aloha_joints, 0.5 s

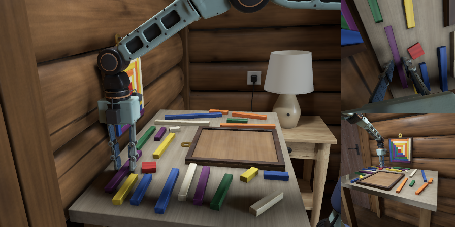R joints -16 78 -17 44 19 60 92, 695 113 31, 0 0 -100, -100 0 0, 32. Torso joints 442. Base. Camera 375 802 403, 24 -92 -30, -97 -24 -5
[-0.277, 1.360, -0.293, 0.776, 0.336, 1.041, 1.609, 0.23, 0.442, 0.000, 0.000, 0.000]

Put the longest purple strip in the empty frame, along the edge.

[-0.277, 1.359, -0.293, 0.776, 0.336, 1.041, 1.609, 0.10, 0.442, 0.000, 0.000, 0.000]
